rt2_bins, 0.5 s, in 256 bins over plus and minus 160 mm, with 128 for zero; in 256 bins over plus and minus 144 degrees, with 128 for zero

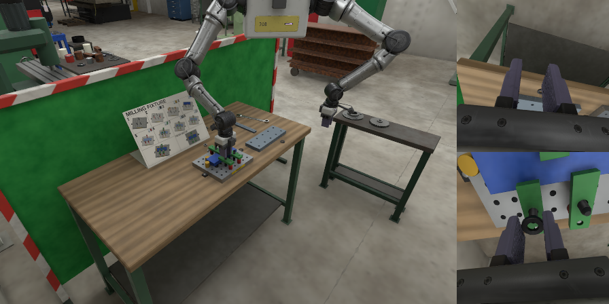R 431 -255 989, 0 0 -100, -73 68 0, 25. L 249 279 1040, 0 0 -100, 79 -62 0, 28. Base. Camera 1514 -259 1739, -82 1 -57, 2 100 -1

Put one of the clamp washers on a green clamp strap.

0 127 128 120 128 128 128 252 128 128 128 128 128 128 179 128 128 128
